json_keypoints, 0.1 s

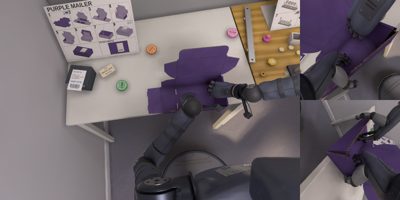R 492 -109 848, 58 -19 -79, 6 98 -19, 38, tips 15 22 124, 21 77 126, 4 72 125, -12 70 122, -28 73 109. L 410 44 845, -20 3 -98, -96 19 20, 64, tips 15 -7 124, 21 -86 126, 4 -86 125, -12 -86 122, -28 -87 110. Base. Camera 137 198 1772, 35 4 -94, -11 -99 -8
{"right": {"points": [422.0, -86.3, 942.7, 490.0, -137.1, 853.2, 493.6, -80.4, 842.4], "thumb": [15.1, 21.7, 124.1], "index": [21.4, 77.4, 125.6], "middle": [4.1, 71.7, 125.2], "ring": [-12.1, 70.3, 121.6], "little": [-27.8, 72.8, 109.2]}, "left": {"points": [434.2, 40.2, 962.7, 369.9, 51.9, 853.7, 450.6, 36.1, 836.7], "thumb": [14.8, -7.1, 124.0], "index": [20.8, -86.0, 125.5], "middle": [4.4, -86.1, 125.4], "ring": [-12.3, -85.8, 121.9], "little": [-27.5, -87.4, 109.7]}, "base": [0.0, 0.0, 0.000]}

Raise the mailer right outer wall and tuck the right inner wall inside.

{"right": {"points": [424.3, -94.0, 939.8, 493.5, -137.1, 848.4, 496.6, -89.0, 841.1], "thumb": [15.1, 25.2, 123.1], "index": [21.3, 71.5, 124.7], "middle": [4.1, 68.4, 124.2], "ring": [-12.2, 67.3, 121.6], "little": [-27.8, 68.7, 109.2]}, "left": {"points": [434.2, 38.8, 948.2, 364.8, 52.6, 842.5, 444.7, 36.6, 821.5], "thumb": [15.2, -6.8, 124.2], "index": [22.1, -86.9, 125.8], "middle": [3.8, -86.1, 125.7], "ring": [-12.2, -86.0, 121.9], "little": [-27.8, -90.7, 108.4]}, "base": [0.1, 0.0, 0.000]}
